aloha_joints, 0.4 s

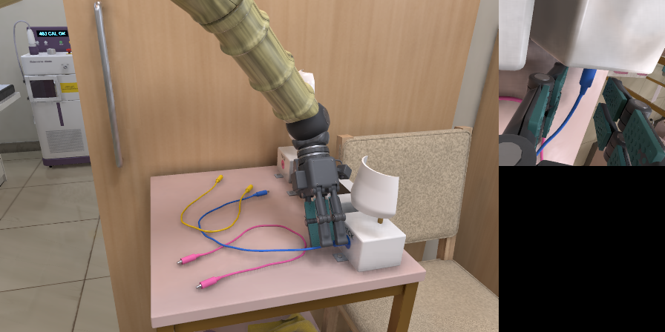R joints 116 -9 18 71 -48 -71 51, 869 -99 848, -6 -57 -82, -8 -81 58, 40. Torso joints 606. Base. Camera 526 -626 1253, 30 87 -39, 94 -33 1
[2.016, -0.150, 0.319, 1.237, -0.846, -1.234, 0.884, 0.36, 0.606, 0.000, 0.000, 0.000]

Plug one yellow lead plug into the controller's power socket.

[2.108, -0.153, 0.397, 1.381, -0.866, -1.135, 0.861, 0.36, 0.607, 0.000, 0.000, 0.000]
